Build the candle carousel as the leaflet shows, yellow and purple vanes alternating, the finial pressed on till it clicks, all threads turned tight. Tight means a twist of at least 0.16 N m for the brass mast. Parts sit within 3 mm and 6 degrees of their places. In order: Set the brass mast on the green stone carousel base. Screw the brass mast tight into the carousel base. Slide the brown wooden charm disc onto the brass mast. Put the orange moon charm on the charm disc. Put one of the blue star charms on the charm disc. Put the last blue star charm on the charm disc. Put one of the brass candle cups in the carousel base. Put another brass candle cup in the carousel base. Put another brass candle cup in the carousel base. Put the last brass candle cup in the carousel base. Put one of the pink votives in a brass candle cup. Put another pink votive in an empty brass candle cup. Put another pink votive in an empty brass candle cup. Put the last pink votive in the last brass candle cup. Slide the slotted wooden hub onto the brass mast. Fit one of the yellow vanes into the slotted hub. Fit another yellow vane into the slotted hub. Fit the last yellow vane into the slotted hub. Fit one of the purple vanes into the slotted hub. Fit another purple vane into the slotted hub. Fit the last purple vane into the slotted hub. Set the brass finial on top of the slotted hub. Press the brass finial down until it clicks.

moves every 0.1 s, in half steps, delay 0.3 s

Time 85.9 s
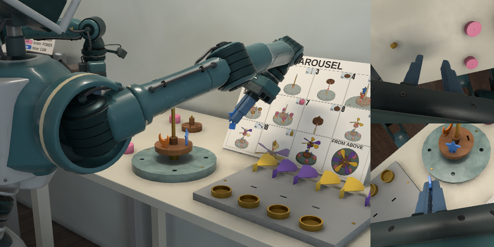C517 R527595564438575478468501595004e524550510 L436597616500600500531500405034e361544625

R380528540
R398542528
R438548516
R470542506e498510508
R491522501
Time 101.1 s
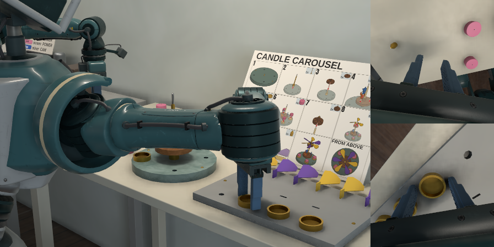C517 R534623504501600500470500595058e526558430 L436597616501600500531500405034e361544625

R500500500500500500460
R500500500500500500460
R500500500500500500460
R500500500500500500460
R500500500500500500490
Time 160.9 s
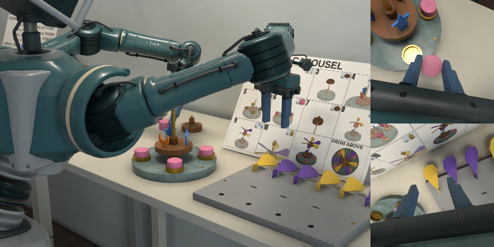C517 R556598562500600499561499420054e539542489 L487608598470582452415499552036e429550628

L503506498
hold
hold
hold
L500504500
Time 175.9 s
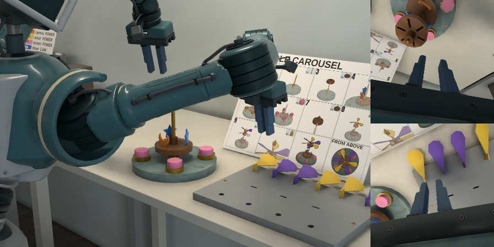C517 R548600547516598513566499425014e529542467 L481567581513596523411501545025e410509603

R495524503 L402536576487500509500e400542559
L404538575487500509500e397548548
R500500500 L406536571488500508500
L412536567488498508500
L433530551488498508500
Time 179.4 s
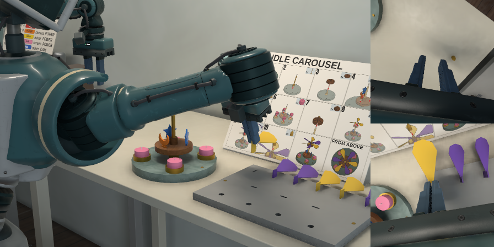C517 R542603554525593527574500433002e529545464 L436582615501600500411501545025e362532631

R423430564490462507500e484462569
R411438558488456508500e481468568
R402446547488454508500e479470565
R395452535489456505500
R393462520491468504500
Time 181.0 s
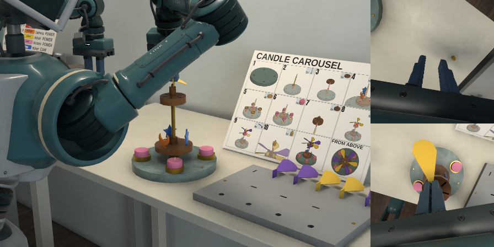C517 R493572577505598520598500478002e518524497 L436582615501600500411501545025e362532631

R502508503502500499500
R501506502506500498500
R500504500511500498500
R499504498515500497500
R501506497517500496500
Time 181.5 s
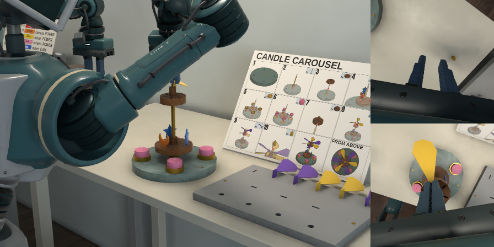C517 R494574578504598520598500481002e519525497 L436582615501600500411501545025e362532631

R501508497517500496500
R501500502498500501500
hold
hold
hold
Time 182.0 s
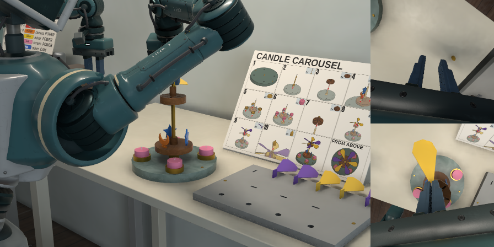C517 R494574578507594534598499481002e521526491 L436582615501600500411501545025e362532631

hold
hold
hold
R499498498497500499500
R499496498496500501500
R499498498489500502500
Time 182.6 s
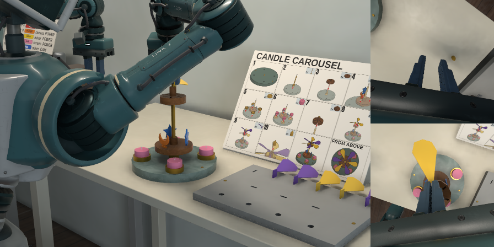C517 R494574578506595530598500481002e520526493 L436582615501600500411501545025e362532631

R499500498483500504500
R498504501487500502500
R499506503
R501506502502500499500
R502504503509500499500
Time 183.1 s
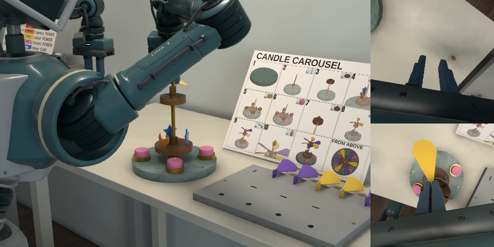C517 R494574578505597522598500481002e519525496 L436582615501600500411501545025e362532631

R501504502513500498500
R501506497517500496500
R499504496518502495500
R501506497515502497500
R501508497511500498500
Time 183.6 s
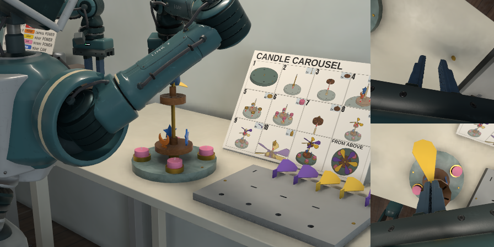C517 R494575578506597525598499481002e520526495 L436582615501600500411501545025e362532631

R501510497509500499500
R501510497507500500500
R501508497504500499500
hold
hold
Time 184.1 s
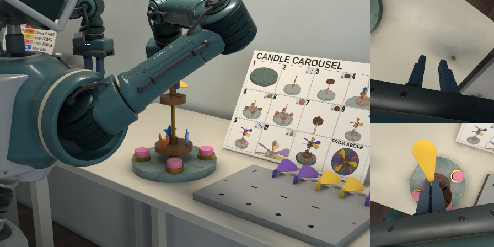C517 R494577577509592537598499480002e522527489 L436582615501600500411501545025e362532631

R500500500500500500500
hold
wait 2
R500500500500500500510
R500500500500500500507
hold
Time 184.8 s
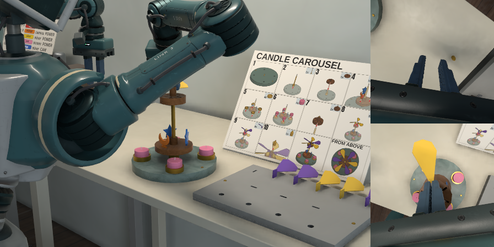C517 R494577577509591540598499480002e522528488 L436582615501600500411501545025e362532631

hold
hold
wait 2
R500480500
R502460496
R515458487497506499500
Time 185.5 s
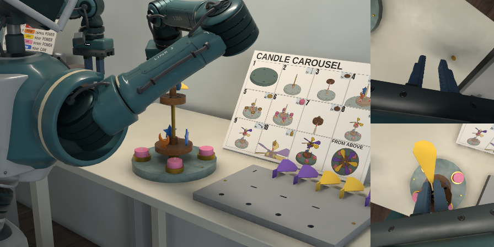C517 R494577577509591540598499480008e522528488 L436582615501600500411501545025e362532631

R534472475497512499500
R561498458498516501500
R586524442498518501500
R599542433498518501500e520542419
R601550431500518500506e514546418
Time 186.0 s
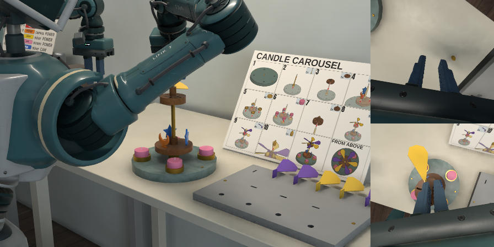C517 R499570573511592538597499474008e522526485 L436582615501600500411501545025e362532631

R601554431499516498500e509552421
R600558430497516499500e507556428
R598558431498516501500e501554434
R596558432498516501500
R598560434497516499500
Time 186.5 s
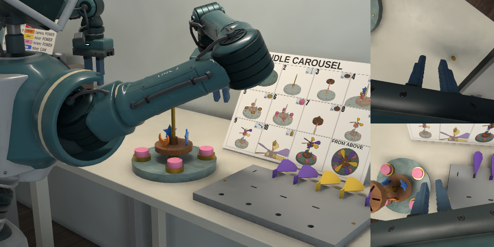C517 R526582556516592535591499459014e526538464 L436582615501600500411501545025e362532631

R598562434497516499500
R596562435500516500500
R595562433500518500500
R592562435498518501500e491522477
R583558441497516499500
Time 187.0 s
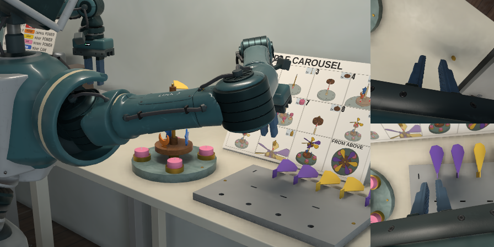C517 R552598538520593531584499446014e526552448 L436582615501600500411501545025e362532631

R566544455499516498500
R545532467500514500500
R523516484500508500500
R507504496
hold
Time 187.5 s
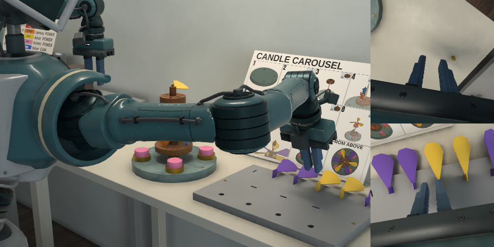C517 R573613523524593527575499434014e524559442 L436582615501600500411501545025e362532631

hold
hold
hold
R501512502
R501524502
R499528503
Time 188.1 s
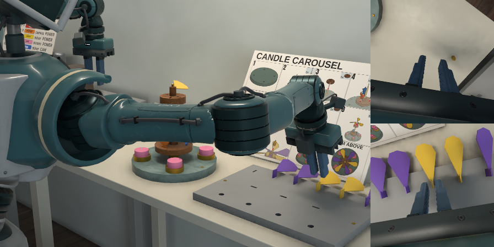C517 R575614521525593526574499433014e524559442 L436582615501600500411501545025e362532631

R499522503
R501514502
R500510500
hold
hold
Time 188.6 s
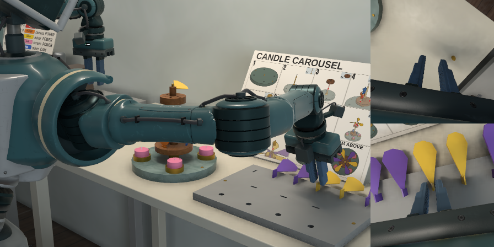C517 R575619522525593526574499433014e524560443 L436582615501600500411501545025e362532631

R500498500500500500486
hold
hold
hold
hold
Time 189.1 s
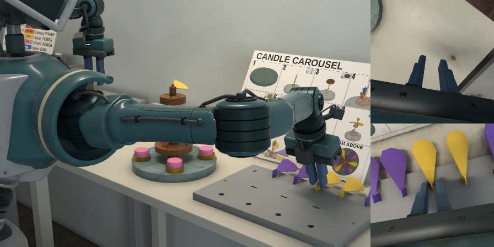C517 R575620522525593526574499433010e524561443 L436582615501600500411501545025e362532631

hold
R500480500
R497456499500496500500
R481442503498476501500
R458438506498454501500
R433430512497438502500
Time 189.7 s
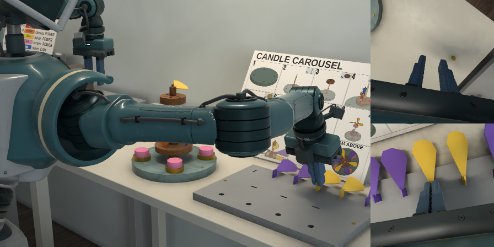C517 R575619522525593526574499433002e524560443 L436582615501600500411501545025e362532631

R411422519497430502500e494482495
R400422524494428502500
R398424528494430502500
R399426533494432502500
R399426537496432501500
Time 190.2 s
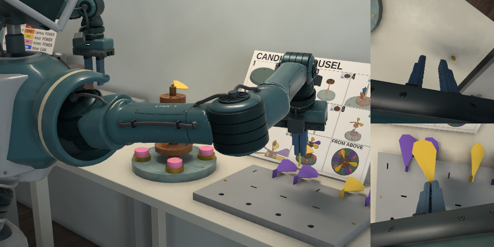C517 R562601524511594532595499470002e522558440 L436582615501600500411501545025e362532631

R398428543496432501500
R401432546496432501500e511446555
R401434550496432501500
R402436552497430499500
R404440558496428498500
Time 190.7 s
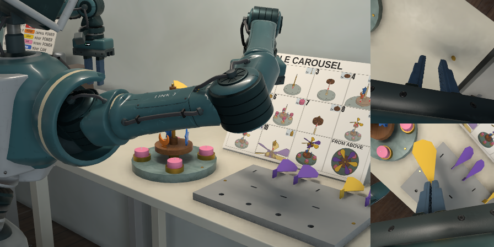C517 R535580533492596528595499533002e525549447 L436582615501600500411501545025e362532631

R407446563496428498500e499446598
R410454566498426497500e491450605
R415466567498426497500e487460608
R424484569498426497500e483474611
R432504570501428497500e481488607
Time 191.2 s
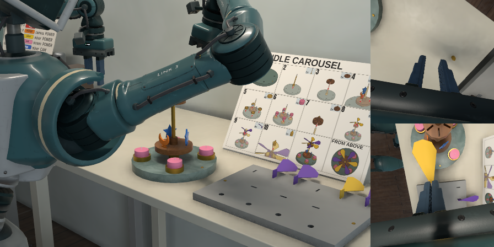C517 R509564548479597513554500584002e526534469 L436582615501600500411501545025e362532631

R448532559501434497500e486506589
R464554546501442497500e494518569
R480560528502458499500
R493550512502476499500
R499530503502488499500
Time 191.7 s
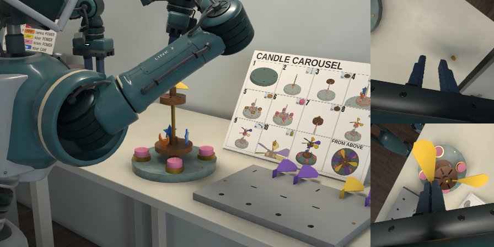C517 R489562565479598497490501599002e521529497 L436582615501600500411501545025e362532631

hold
hold
hold
R500502500500504500500
R497504502500510500500
